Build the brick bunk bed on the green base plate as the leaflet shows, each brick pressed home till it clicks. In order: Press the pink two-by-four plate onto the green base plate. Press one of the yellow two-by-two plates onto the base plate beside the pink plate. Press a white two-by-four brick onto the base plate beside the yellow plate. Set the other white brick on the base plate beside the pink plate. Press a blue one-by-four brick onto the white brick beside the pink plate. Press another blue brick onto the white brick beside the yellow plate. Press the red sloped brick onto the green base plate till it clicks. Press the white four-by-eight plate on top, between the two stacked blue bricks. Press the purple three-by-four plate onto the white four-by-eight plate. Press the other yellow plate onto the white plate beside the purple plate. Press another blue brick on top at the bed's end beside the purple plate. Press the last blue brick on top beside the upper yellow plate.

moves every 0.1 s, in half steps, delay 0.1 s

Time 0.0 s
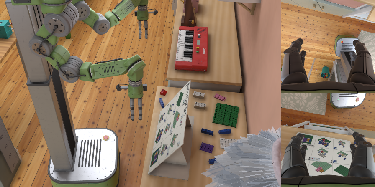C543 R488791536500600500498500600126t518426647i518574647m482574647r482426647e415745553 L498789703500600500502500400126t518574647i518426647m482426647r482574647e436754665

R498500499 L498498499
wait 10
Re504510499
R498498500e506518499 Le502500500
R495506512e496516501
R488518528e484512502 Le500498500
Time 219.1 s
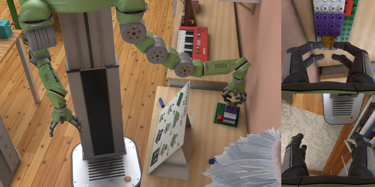C543 R398827532499600499599501516126t518426647i518574647m482574647r482426647e363759599 L621832585499600500405499531018t519518630i518484631m482484630r482516630e544759574

Lt500496500i500505500m500505500r500495500
Lt500496500i500505500m500505500r500495500
Lt500496500i500505500m500505500r500495500
Lt500496500i500505500m500505500r500495500
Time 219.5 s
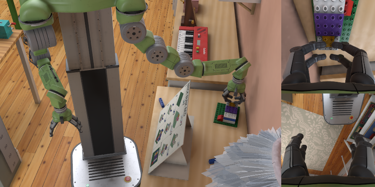C543 R398827532499600499599501516126t518426647i518574647m482574647r482426647e363759599 L621832585499600500405499531010t519514630i518489631m482489630r482511631e544759574

Lt500496500i500505500m500505500r500495500
Lt500496500i500505500m500505500r500495500
Lt500496500
Lt500496500
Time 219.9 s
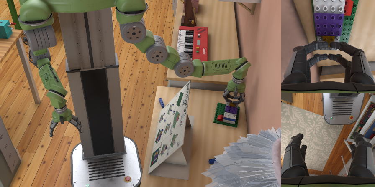C543 R398827532499600499599501516126t518426647i518574647m482574647r482426647e363759599 L621832585499600500405499531000t519509631i518495631m482494631r482506632e544759574

L494500499t500495500
L494508499t500499499i500503498m500503498r500496498
L494516497t500498498i500505497m500505497r500494497
L494518497m500506497
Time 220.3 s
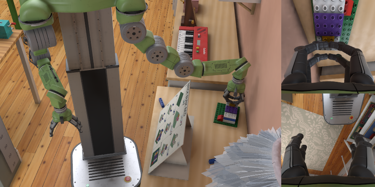C543 R398827532499600499599501516126t518426647i518574647m482574647r482426647e363759599 L621834585499600500405499531000t519507631i518494631m482494632r482506632e544759574

L494516499
L492520499t500494498i500509496m500511494r500489494
L492526499t500491495i500514492m500516489r500484489
Lt500490495i500515491m500518488r500482487
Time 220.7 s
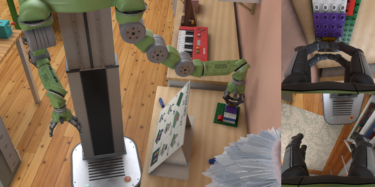C543 R397827532500600500599500516126t518426647i518574647m482574647r482426647e363759599 L622835585500600499405500531000t519507629i518496628m482494631r482505631e546758574

hold
hold
hold
hold
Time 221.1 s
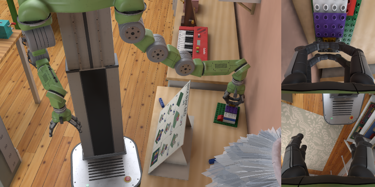C543 R397827532500600499599500516126t518426647i518574647m482574647r482426647e363760599 L622835585500600499405501532000t519507628i518497628m482495631r482505631e546757574

L490510499
L490500499
L492498499
hold
hold
